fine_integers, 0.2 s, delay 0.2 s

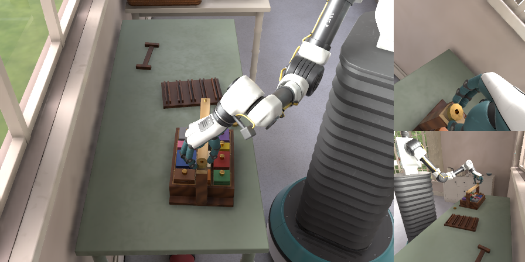R 570 -356 184, 0 0 -100, 68 -73 0, 29, tips 14 24 124, 24 68 125, 6 69 125, -10 41 59, -21 39 54. Base. Camera 1230 3 1030, -62 -35 -70, -49 87 0
56987,-35639,18395,-29238,-11472,66,2898,1394,2443,12426,2378,6794,12492,641,6889,12540,-1017,4140,5944,-2149,3910,5406,0,0,0

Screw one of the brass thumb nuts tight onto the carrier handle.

57046,-35662,18356,-20882,-23414,-17,2928,1417,2456,12428,2373,6780,12491,640,6905,12537,-1015,4057,6357,-2092,3915,5748,-6,4,-1
